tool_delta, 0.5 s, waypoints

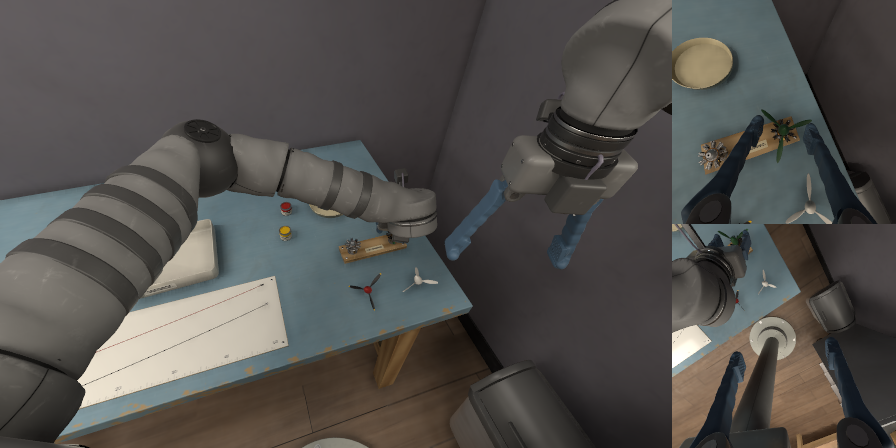R 230 319 246, 0 100 0, 99 0 -10, 124. L 153 556 503, 10 81 58, 99 0 -17, 64. Camera 626, 0 73 68, 100 0 0

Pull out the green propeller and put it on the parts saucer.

L500501503500499500466
